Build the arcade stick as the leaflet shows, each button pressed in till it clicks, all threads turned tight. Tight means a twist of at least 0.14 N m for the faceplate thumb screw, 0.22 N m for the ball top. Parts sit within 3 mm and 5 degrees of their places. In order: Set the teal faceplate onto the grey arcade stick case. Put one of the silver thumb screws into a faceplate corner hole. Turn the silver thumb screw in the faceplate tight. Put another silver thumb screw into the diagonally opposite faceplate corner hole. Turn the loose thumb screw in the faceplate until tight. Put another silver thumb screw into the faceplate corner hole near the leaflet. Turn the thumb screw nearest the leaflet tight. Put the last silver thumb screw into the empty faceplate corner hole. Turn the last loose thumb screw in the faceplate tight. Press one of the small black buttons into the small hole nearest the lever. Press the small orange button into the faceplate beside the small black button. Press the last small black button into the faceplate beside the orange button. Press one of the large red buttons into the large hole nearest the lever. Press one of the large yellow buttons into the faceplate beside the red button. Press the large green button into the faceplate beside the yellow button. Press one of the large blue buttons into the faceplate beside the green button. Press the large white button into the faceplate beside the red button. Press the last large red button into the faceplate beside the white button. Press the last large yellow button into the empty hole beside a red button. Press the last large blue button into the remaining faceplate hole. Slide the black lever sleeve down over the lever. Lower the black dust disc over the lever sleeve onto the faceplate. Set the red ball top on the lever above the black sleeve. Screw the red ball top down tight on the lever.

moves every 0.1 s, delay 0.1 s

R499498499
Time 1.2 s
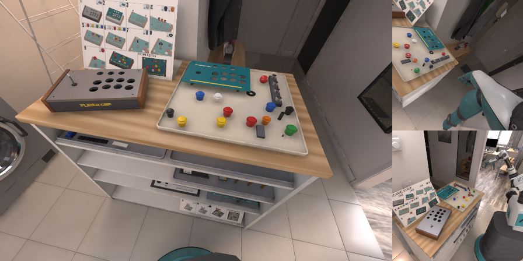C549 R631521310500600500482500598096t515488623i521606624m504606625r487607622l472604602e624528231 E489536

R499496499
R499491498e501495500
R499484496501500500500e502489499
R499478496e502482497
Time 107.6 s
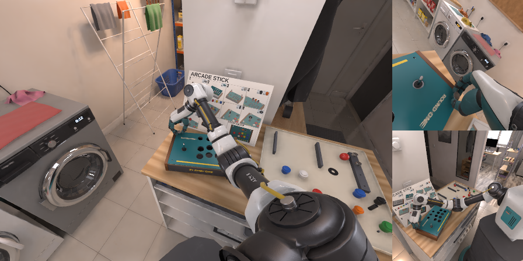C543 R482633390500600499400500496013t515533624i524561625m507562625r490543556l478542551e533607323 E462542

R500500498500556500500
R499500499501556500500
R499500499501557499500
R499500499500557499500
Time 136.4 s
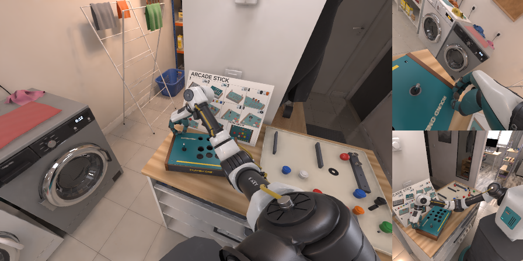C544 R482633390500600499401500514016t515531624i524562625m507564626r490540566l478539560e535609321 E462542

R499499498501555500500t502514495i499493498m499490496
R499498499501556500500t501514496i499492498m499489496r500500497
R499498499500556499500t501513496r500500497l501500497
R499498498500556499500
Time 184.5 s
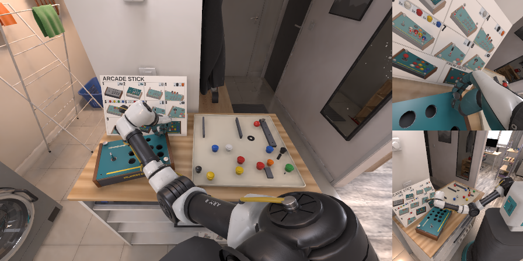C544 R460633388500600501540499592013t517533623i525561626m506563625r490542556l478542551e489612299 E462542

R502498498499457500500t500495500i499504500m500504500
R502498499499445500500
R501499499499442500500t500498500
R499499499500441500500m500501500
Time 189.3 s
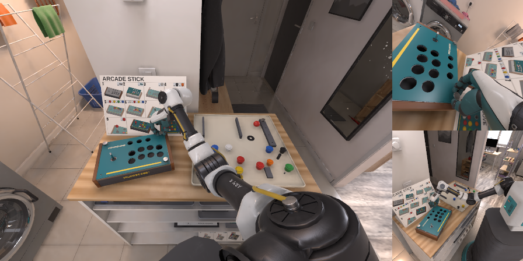C544 R460633388500600499403501522014t514533624i524561625m506563625r490540563l479539556e514609319 E462542

R499498498501557500500t502511497i499492498m499493498r500500497l500501498
R499498498500557500500t502512496i498491497m499492497r500500497l500500498
R499498498500557499500t503513496m499491496l500500498
R500498498500557499500r500501498l500500498
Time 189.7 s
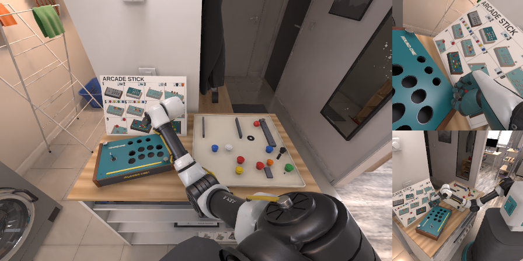C543 R460633388499600499445500584013t515533623i524561625m506562625r491540559l479540554e508618306 E462542

R500497498500557498500m500492497l500501498
R500497498500557498500r499501498
R499497498500554498500
R499497497501536499500
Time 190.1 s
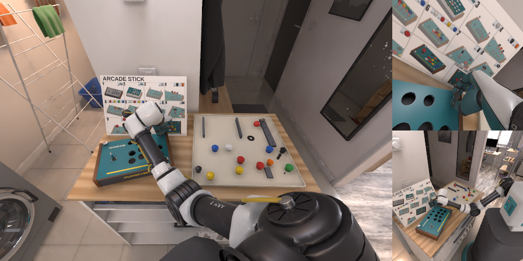C543 R460633388499600499519501598012t516533624i524561625m506561625r490541557l479541552e494615299 E462542

R500497497501517499500t500513496i498490497r500502499l500501499
hold
hold
hold
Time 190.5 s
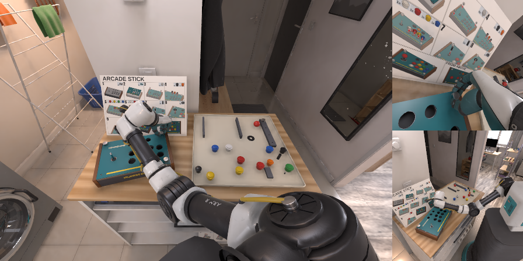C544 R460633388500600501542500591012t516533624i524561626m506561625r490542556l478542551e489612299 E462542

R500497498499497500500t500507498i499495498m500497498
R500497498499492500500t500499500i500500499m500499500
R500498498499475500500t500498500i500502500m500502500
R501498498499457500500t500496500i500504500m500504500
R501498498500446500500t500495500i500504500m500505500
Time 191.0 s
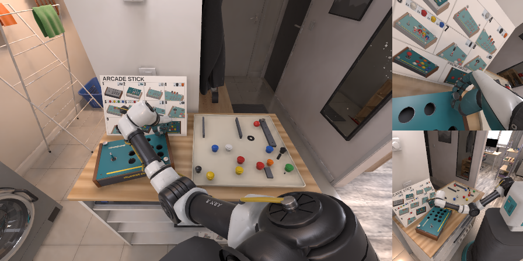C543 R460633388500600500529500596015t517532624i524563625m506562625r490542556l478542551e491613299 E462542

R500498498500443500500t500497500
R500499499500442500500m500501500
R500499500500442501500t499499500i500501500m500501500r500499504l501498502
R500498500500442501500t499498500l501498505
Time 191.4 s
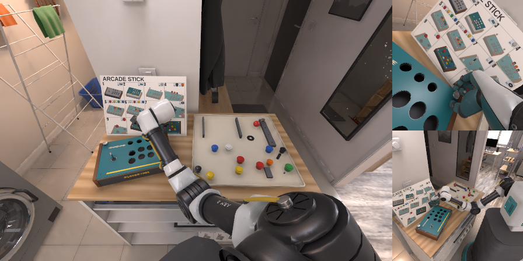C543 R460633388501600499457501590023t516528624i524567625m506567625r490542556l478542551e503618303 E462542

R500497499499442501500r500498507l500499504
R500497499499442501500l500499503
R500498499499443501500t499503500i499495500m500496500r500499506l500499505
R500498499499447501500
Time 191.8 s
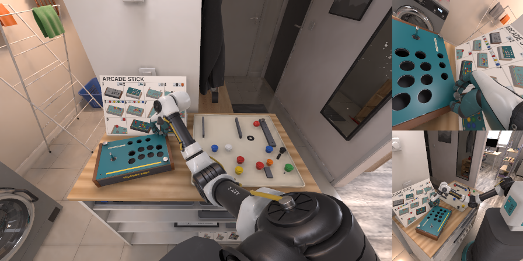C543 R460633388501600500406501534026t516527624i524568625m506567625r490540562l478540555e514612315 E462542

R500498499499451501500i500495500m500496500
R500497498499464501500t500503501i500495500m500496500
Ri500499500m501500500
R500498498500506500500t500503500
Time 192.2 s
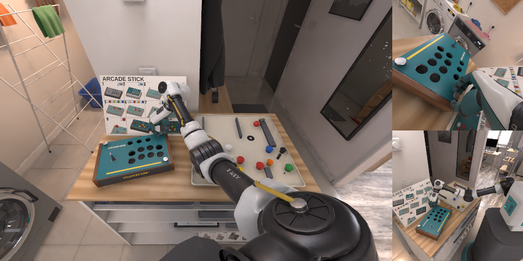C544 R460633388500600500405500470018t515530624i524562626m506563625r490540566l479539559e509598326 E462542

R501498498500527500500i500498499m500499499
R501498498501541500500t501509497i499494498m499495498r500500498l500501499
R500498498501550500500t502514495i499490497m499491497r500500497l501500497
R499498498500555500500t502514495i498490497m500490496
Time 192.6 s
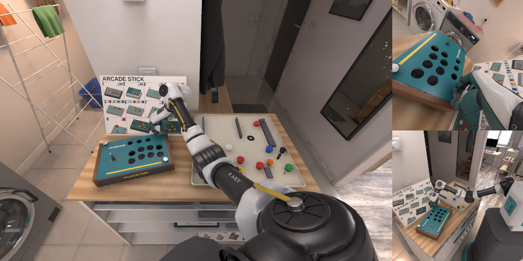C544 R460633388500600500400500495015t515533624i524561625m506564625r490540566l479539559e513605322 E462542

R499498498500556500500r500500497l501501497
R500498498500557500500t501513496r500500497l501501498
R500498498501557499500m499491497l500500498
R500498498501557499500r500500497l500500498
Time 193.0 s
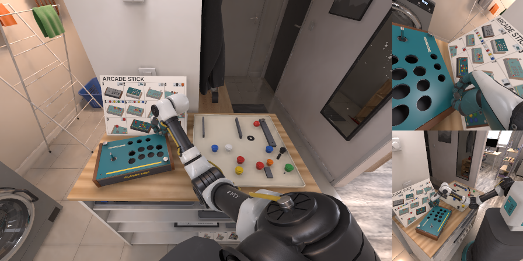C543 R460633388500600499424500565012t515534623i524560625m507563625r490540562l479540556e511617309 E462542

R500498498500557499500
R500498498500557499500r500500497l500501498
R500498498500557498500
R500498498500554498500t501509497i499493498m500493497
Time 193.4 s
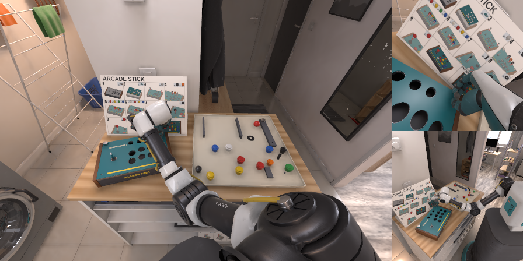C543 R460633388499600499491501600012t515534624i524560625m506562625r490540559l479540553e498617299 E462542

R501498498500534498500t500503499i500498499m500498499r500500501
R501498497500509499500t500499500i500501500m500501500l500499501
R502498497499479499500t500497500i500503500m500504500
R502498498499457500500t499495500i500505500m500505500
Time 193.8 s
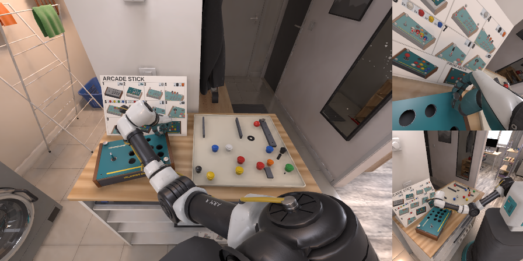C544 R460633388500600500538500593014t516533624i525561625m506563625r490540559l479540553e490612299 E462542

R502499499499445500500i499503500
R501499499500442500500i499502500m500502500
R500499499500442500500t500499500
R499499499500441500500
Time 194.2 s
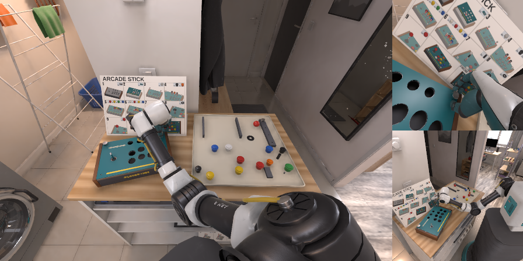C543 R460633388500600500475500597023t515528624i524566626m506568625r490540559l478540553e500618301 E462542

R499498499500441500500
R500498499499441501500t500499500i500501500r500500502l500500502
R500497499499441501500l501499502
R500497499499442501500t500503501i500494500m500495500r500500506l500500506
